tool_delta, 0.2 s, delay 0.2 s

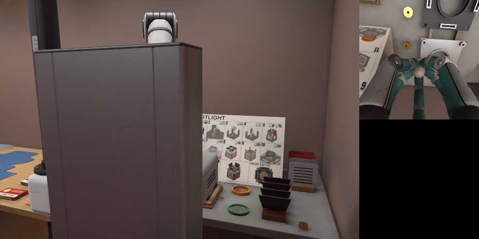R -72 312 1246, 0 100 1, -34 -1 94, 15, tips 0 -16 146, 15 -5 146, 9 13 147, -9 13 146, -15 -5 146. Base. Camera 1262, 0 17 99, 100 1 0

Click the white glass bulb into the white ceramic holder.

R554406480501500503485t500520487i473509480m483476479r517478482l528509480 B500500500
